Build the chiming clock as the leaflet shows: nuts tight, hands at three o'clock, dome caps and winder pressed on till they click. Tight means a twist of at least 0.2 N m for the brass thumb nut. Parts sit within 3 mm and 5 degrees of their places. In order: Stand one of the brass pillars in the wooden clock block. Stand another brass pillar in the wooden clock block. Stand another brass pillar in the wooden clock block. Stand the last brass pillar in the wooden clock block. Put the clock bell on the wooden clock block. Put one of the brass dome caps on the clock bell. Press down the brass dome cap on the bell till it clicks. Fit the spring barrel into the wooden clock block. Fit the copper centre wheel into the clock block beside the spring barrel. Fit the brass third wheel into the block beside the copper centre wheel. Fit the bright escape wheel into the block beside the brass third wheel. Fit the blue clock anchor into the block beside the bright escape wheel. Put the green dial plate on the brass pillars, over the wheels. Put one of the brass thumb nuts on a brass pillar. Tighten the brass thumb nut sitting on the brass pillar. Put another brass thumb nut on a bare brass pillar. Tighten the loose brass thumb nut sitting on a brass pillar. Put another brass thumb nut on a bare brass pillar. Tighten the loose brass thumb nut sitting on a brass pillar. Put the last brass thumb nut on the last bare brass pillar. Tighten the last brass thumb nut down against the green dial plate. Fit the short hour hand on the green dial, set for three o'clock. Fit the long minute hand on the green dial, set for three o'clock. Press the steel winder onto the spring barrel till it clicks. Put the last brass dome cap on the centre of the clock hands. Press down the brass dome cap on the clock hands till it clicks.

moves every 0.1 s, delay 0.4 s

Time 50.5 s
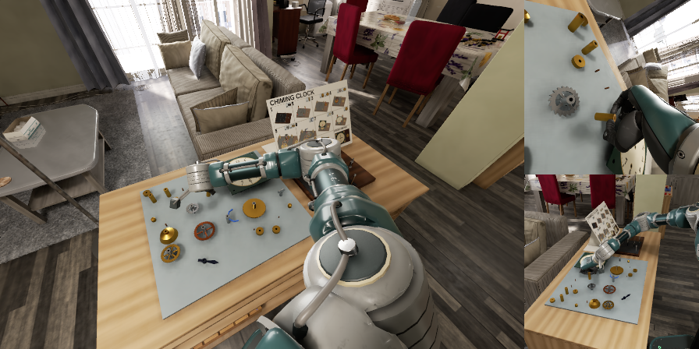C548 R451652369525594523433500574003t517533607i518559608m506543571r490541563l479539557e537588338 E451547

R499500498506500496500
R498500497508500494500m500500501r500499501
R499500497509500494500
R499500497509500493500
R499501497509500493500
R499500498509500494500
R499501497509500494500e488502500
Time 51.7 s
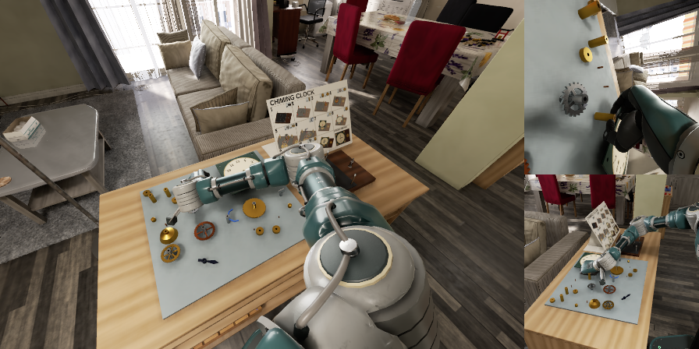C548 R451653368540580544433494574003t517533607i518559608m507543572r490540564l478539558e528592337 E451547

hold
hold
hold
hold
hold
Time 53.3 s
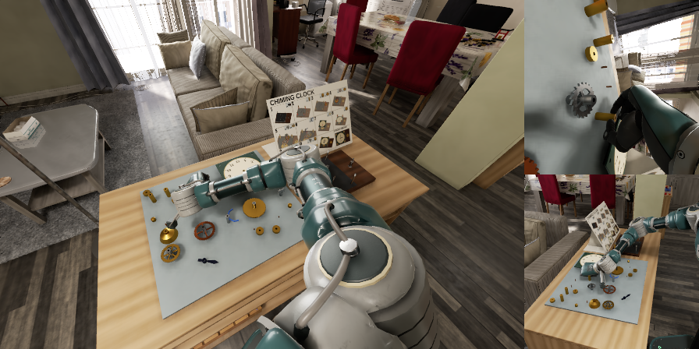C548 R451655368542579545433494574004t517533606i518560609m507543572r490540564l478539558e526593337 E451547

Rm500500502r500500501l500500501
Rr500500501l501500501
hold
hold
R498494496
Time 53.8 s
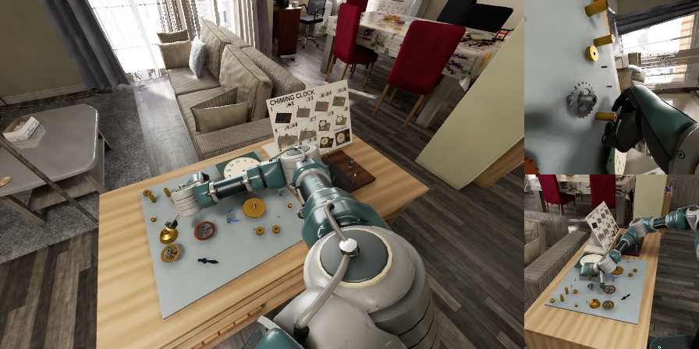C548 R451655368542579545433494574013t517527607i517567608m506543573r490540565l478539558e526593337 E451547

R495489494
R494486493
R495485493
R496483493
R497481494
R498480495
R499480497
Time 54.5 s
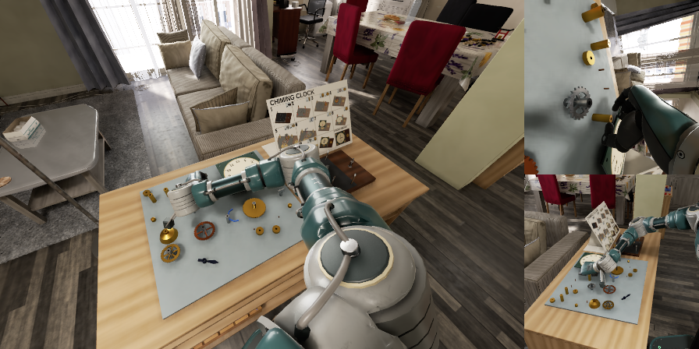C548 R449652367542579545433493574014t517526607i517567608m506543574r490540566l479539559e525592337 E451547

R500487497
hold
hold
hold
hold
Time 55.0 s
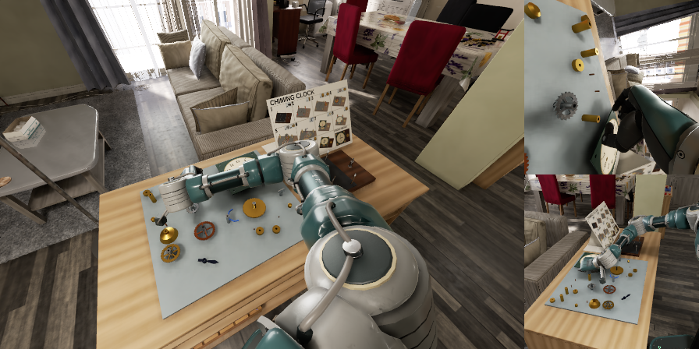C548 R448643365541579545433493573014t517526607i517567608m506543574r490540566l479539559e525590338 E451547

R500499499
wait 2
Rt500499501i500501502m500501501
Rt501494509i500509511m499501512
Rt502480517i502523517m498510532
Rt501471515i502532512m499538545
Rt499470507i505526504m501559536
Rt498481500i506513500m502543517
Rt497491498i504504499m501524501
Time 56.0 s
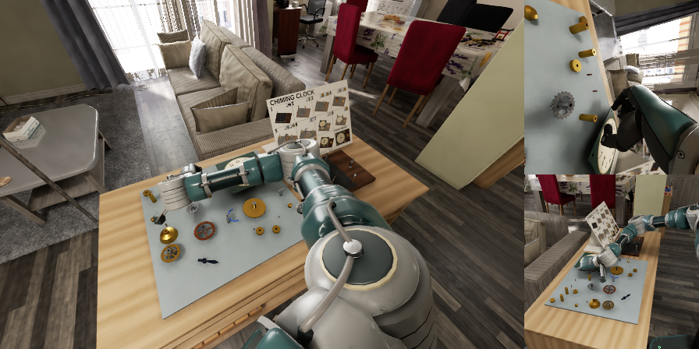C548 R448641364542579545433494574021t518522613i517574616m506543583r490540566l479539559e525589338 E451547

Ri502501500m500511499
hold
hold
R500495499499499501500t500505501i500490501m500491500
R501490500496499503500t500511501i500488501m500488500
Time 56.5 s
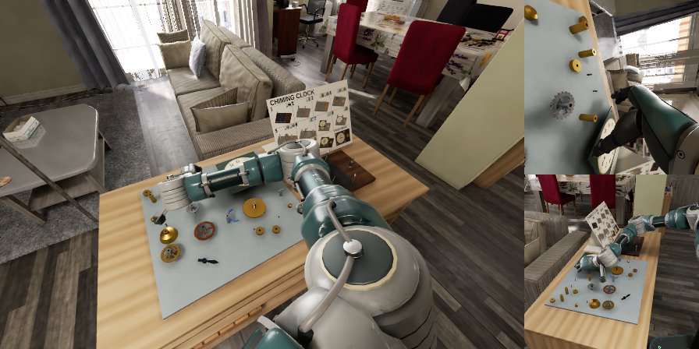C548 R448641364542579545433494574096t516488623i523605624m506601625r490540566l479539559e525589338 E451547

R502491502492498506500t500513501i500488500m500488500
R504495503488497508500t500513500i500488500m500488500
R504499502486496509500t500513500i500488500m500488500e525489502
R503499502485496510500t500513500i500488500m500488500e525488502
R503499503486496511500t500513500i500488500m500488500
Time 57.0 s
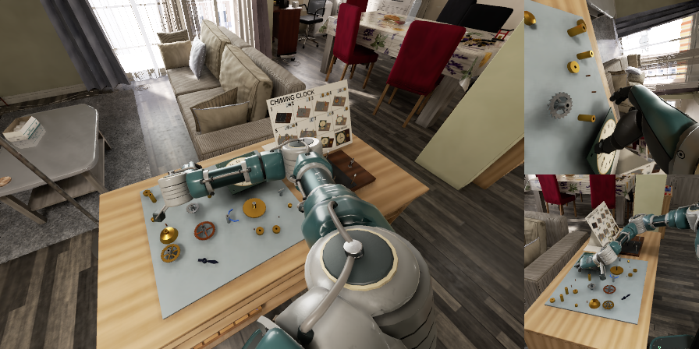C548 R448639365539582543432494573085t515496624i524595625m506596625r490540566l479539559e526588338 E451547

R504499503486496511500t500511500i500488500m500488500
R504499503486496512500t500510500i500495500m500495500
R504499503486496512500t500502500i500496500m500495500
R503499503487496511500t500502500
R503501502488496510500m500498500
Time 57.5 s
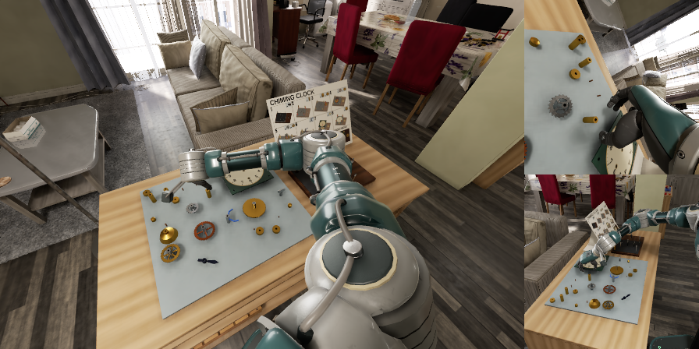C548 R449639366521595523427499569045t515516624i524576625m506577625r490540566l479539559e538584339 E451547

R502507501492497507500t500507499i500496499m500497499r500500498l500500499
R501512500496499504500t500501500i500499500m500499500r500500501l500500501
R500510499t500504500i500498500m500497500r500500499l500499500
Rt500499500i500502500m500501500r500500501l500500501
Rt500499500
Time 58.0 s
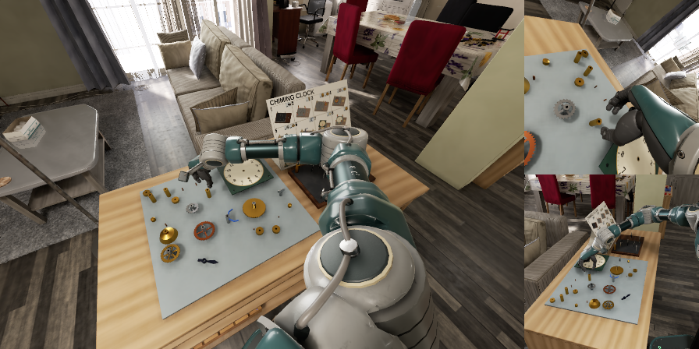C548 R449639367503600503423500564033t515522624i524570625m506571625r490540566l479539559e548580338 E451547

Ri500502500
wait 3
R500507499t500504500i500496500m500496500
R500514499
R500518498t500504500i500496500m500496500
R500516498i500499500m500499500
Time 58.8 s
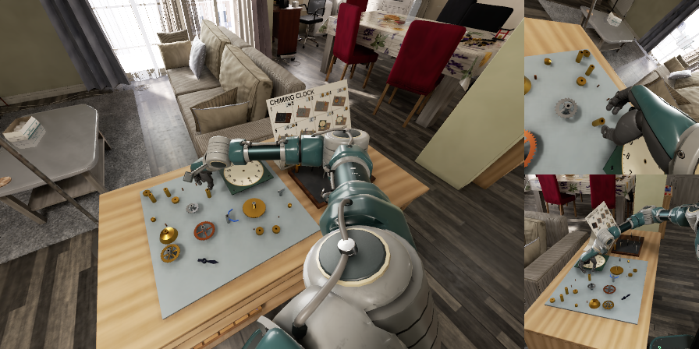C548 R449643367500600500422500563031t515524624i524570625m506570625r490540566l478539560e549581337 E451547

R500514498t500507498i500497499m500498499r500500497l500500497
R500513498t500499500i500501500m501500500r500501500l501500500
R500508498t500503500i500499500m500498500r500500499l501500500
Rt500504499i499497500m500497500r500500497l500501498
Rt500499501i500500501m500500501r500500501l500500501
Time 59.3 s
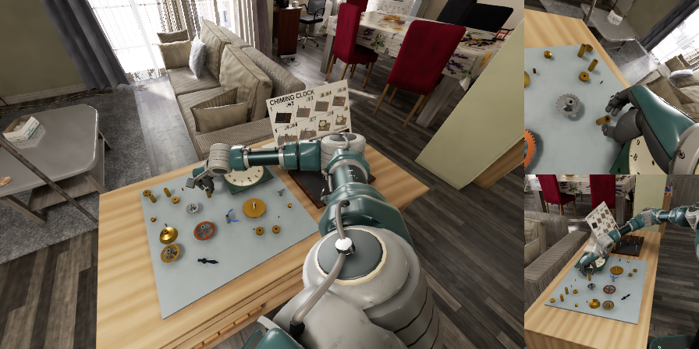C548 R449650367500600500422500563022t515529624i524566625m506566625r490540566l478539560e548584337 E451547

Rt500501500i500500501m500499500r500500501l500499501
Rt500498501i500499500m500499500r500500503
Rt500503500i500494499m500495500r500500501
Ri500494500
Rt500504500m500496500
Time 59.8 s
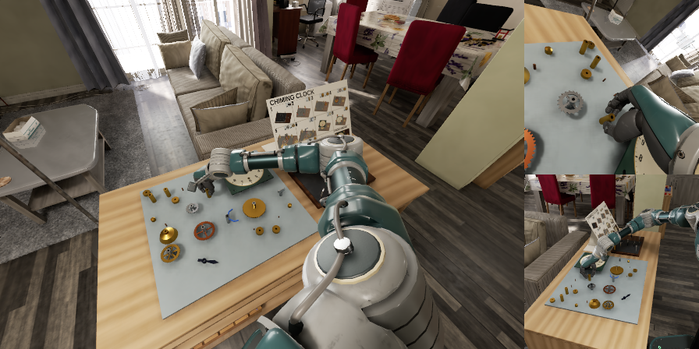C548 R449653367500600500422500563017t515532624i523564625m506564625r490540565l479539559e548585336 E451547

Rt500503500i500495500m500495500
Rt500499500i500499500m500495500
Rt500501500i500498500m500500499
Rt500507498i499497499m500500499r500500499
Rt501510497i499496498m500499498r500500497l501500497
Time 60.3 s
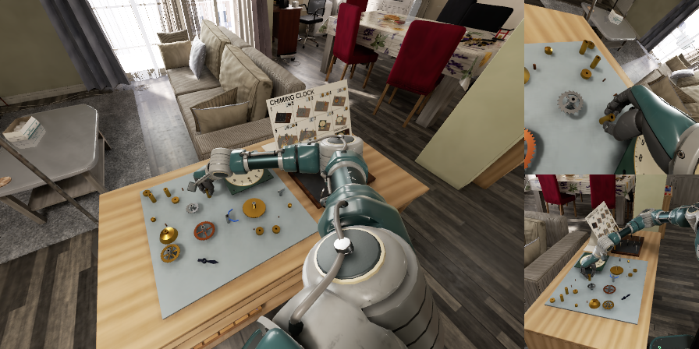C548 R449653367500600500422500563010t515533624i524559626m506559625r490540566l479539559e548585337 E451547

hold
Rt501506499m500497499r500500497
Rr500500497l500500498
R500497499r500500497l500501498
R501488499t501506498l500501498
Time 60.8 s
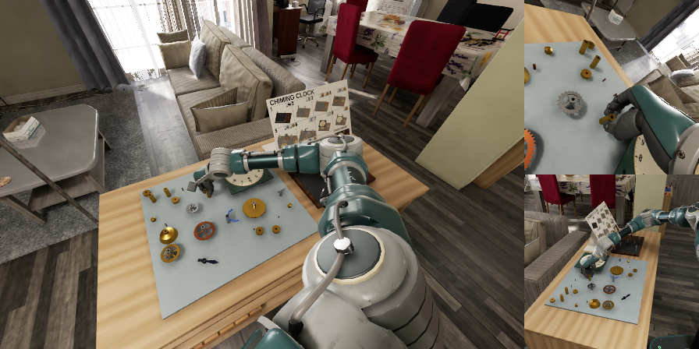C548 R449653367500600500422500563008t515535624i524558626m506558625r490540564l479539558e548585336 E451547

R504477501
R516471505500503500500t501507498r500501498l500501499
R528471509500506500500l500501499e525477498
R539474514500508500500l500501499
R544477516500509500500r499501499l500501499
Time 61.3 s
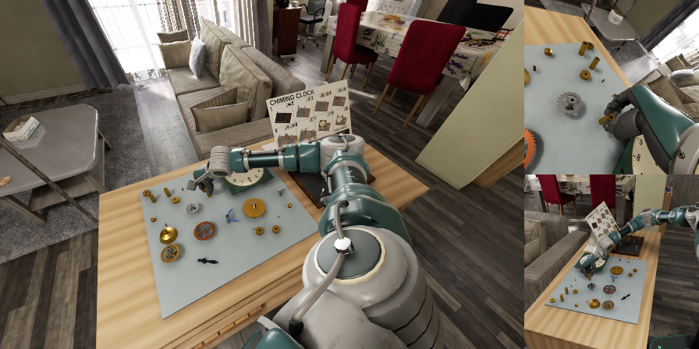C548 R450650367500600500422500563008t515535624i524557625m506558625r490540560l479540554e548584336 E451547

R548481517500509500500m500497499
R549485518500509500500i499496499r500501499
R550489518500510500500t500507498m500496499r500501499l500500499
R551494518500510500500
R551497518500510499500
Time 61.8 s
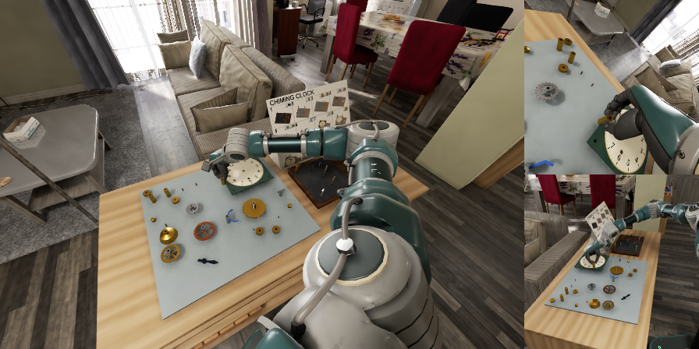C548 R467637374500600500430500572007t515535624i524557625m506558625r490541558l478541553e561574335 E451547

R552499519500510499500t501508498i499495499m499496498r500501499
R551499519500510500500
R551498518500510500500
R551497518500510500500r500500499l500500499
R552497518500510499500
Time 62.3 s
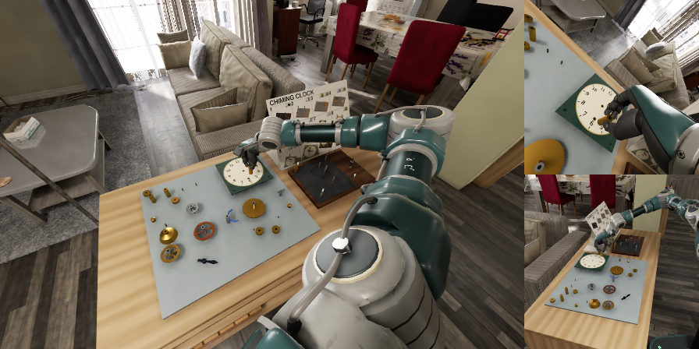C548 R492634383500600500443500582007t515535624i524557625m507557626r490542557l478541552e576562327 E451547

R552496519500510499500
R551496518500510500500e510491489
R551496518500510500500
R551495518501511500500
R551494518501510499500
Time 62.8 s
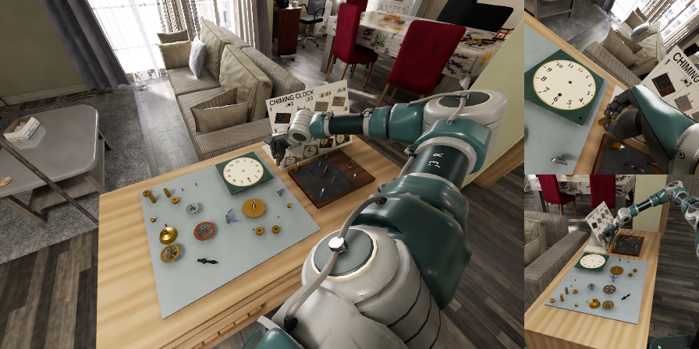C548 R518633394500600500459500591007t515535624i523557626m506557625r490543556l478541551e584552320 E451547

R550493518500510499500
R550493518500510500500
R550493518500510500500
R548493517501510500500
R543495515500509499500t500509497
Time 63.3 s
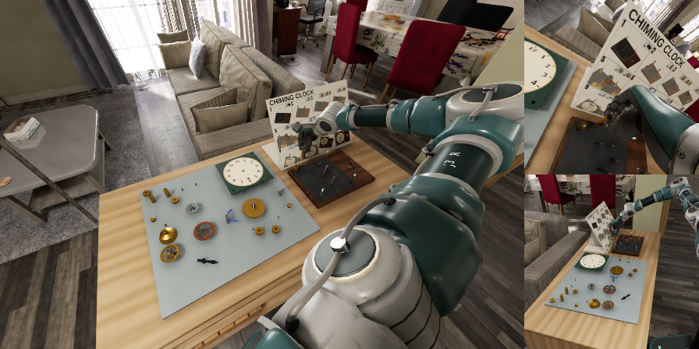C548 R542631402500600500474500597007t515535624i523557626m506557625r490543556l478541551e588546315 E451547

R530504510500506499500
R516512505
R505511501501501500500
R501504500
hold
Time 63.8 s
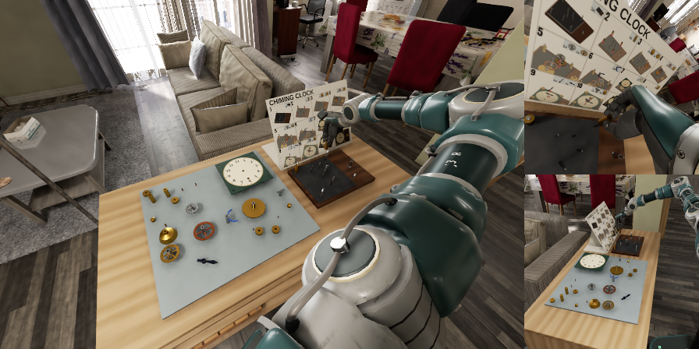C548 R569628413500600500493500600007t515535624i523557626m506557625r490543556l478541551e588546314 E451547

R499499498
hold
hold
hold
hold
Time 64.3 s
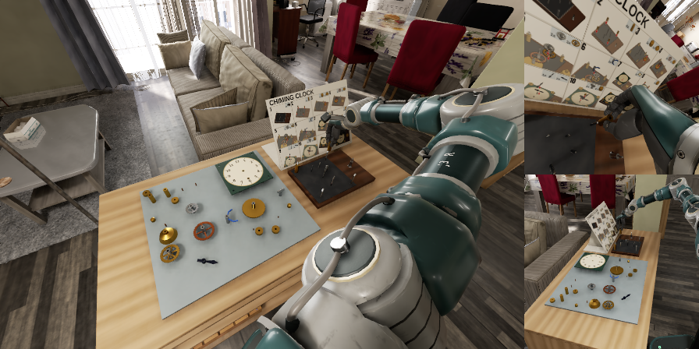C548 R572632414500600500494500600007t515535624i523557626m506557625r490543556l478541551e587548316 E451547

hold
R498499498
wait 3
R499499497502500502500
R499498497504500503500
R500498497505500504500
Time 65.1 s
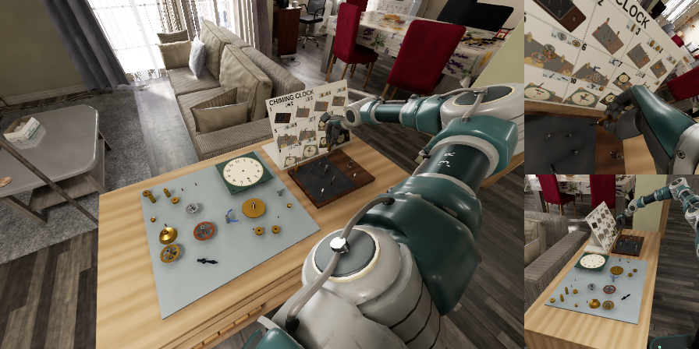C548 R571632414500600500494500600007t515535624i523557626m506557625r490543556l478541551e587548316 E451547

R500498497504500503500
hold
R498499498501500501500
hold
hold
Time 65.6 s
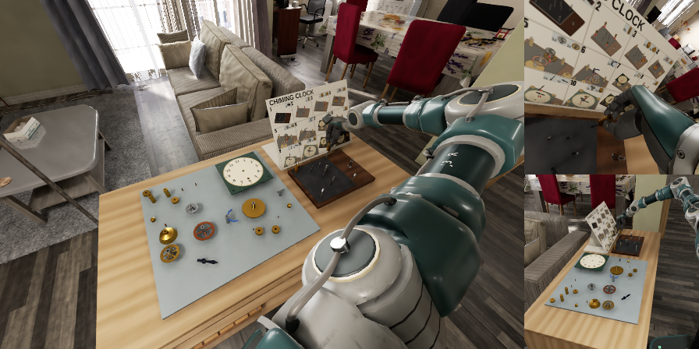C548 R571632413496600505494494600007t515535624i523557626m506557625r490543556l478541551e588547315 E451547

R499502498
R499504498
hold
hold
hold
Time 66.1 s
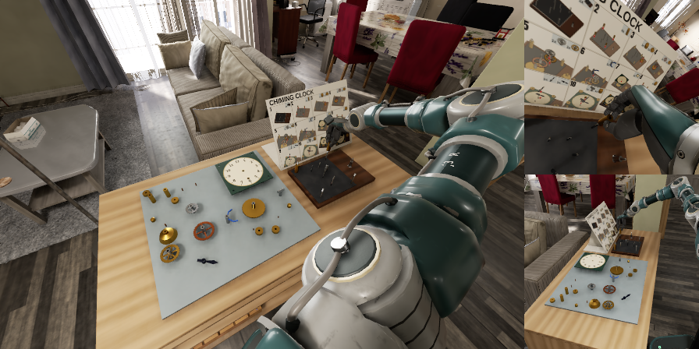C548 R571632413495600507494493600007t515535624i523557626m506557625r490543556l478541551e589546314 E451547

hold
R498499498
R498504498
R499512498
R499519498
R499522499
